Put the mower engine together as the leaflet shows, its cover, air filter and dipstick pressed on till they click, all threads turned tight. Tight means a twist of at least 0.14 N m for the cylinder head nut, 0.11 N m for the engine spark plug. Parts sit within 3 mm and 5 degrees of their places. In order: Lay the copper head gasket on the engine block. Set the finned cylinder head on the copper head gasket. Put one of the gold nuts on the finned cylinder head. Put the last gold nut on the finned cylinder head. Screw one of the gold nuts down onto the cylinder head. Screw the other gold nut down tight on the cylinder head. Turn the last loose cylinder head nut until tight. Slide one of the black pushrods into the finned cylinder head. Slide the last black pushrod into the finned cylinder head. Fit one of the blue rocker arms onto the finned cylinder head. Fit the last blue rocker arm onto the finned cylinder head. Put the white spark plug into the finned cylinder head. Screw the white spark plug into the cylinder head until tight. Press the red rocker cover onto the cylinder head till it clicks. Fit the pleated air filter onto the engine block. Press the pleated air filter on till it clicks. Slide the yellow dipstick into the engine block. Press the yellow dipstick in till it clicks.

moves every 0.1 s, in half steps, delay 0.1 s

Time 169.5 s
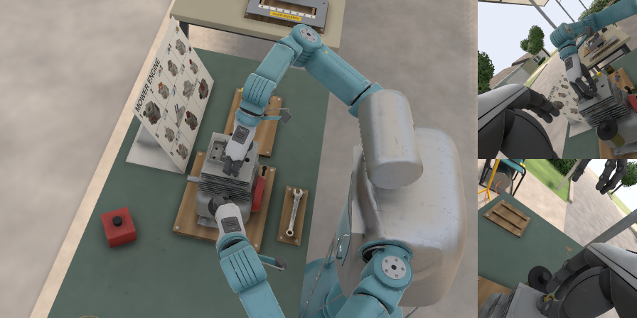C554 R522786449500600500461500408012t515533624i522560625m504561626e563756533 L514761391492594533521534408082t515502625i521404626m504404625e558767310

R500506500502384500500
R498508500502382500500e454506409
R498506500500384500500e462490401
R500504500502404500500e472478409
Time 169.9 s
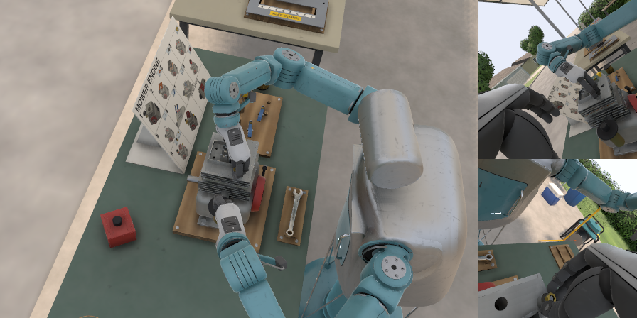C554 R522788450500600500545500411012t515533624i521561626m504561626e553763518 L513761391492594533521534408082t515502625i521404626m504404625e558766310

R500504500502428500500e486468431
R500502502502460500500
hold
R500500500501498502500
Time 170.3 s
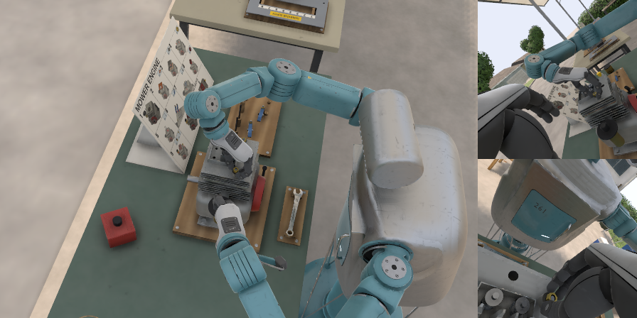C554 R522788450501600499585499447013t515533624i521561626m504561626e550758504 L513761391492594533521534408082t515502625i521404626m504404625e558766310

hold
Rt500503500i500495499m500496499
R500500500502506500500t500505500i500493499m500494499
R500500500500516500500t500505500
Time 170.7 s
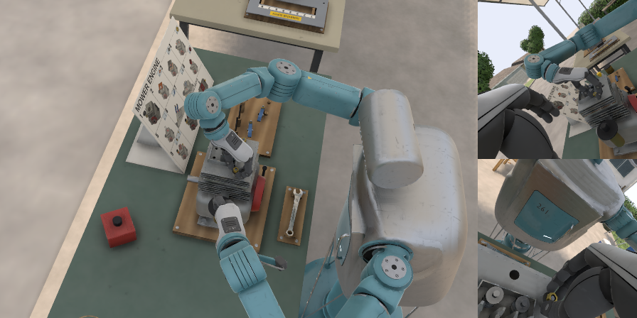C554 R522788450500600500585500448011t515534624i521560626m504560626e550758503 L514761391492594533521534408082t515502625i521404626m504404625e558766310

R500500500500536500500t500501500i500499500m499500500
R500500500500558500500t500505498i500497499m500499499e515498557
R500500500500584500500t501510497i500495498m500498499
R500500500500604500500t501510497i500494498e543490596
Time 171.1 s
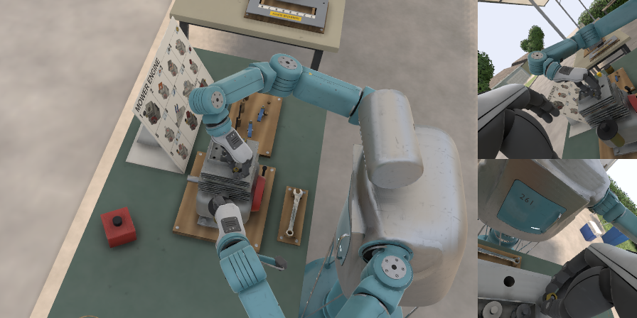C554 R522788450500600501569501427007t515535625i521558626m504558625e552758511 L513761391492594533521534408082t515502625i521404626m504404625e558766310

R500500500498614501500t501510497i499493498m500497499
R500500498498616501500e555468579
R500500498498608500500i499493497e553446554
R499500498498602500500
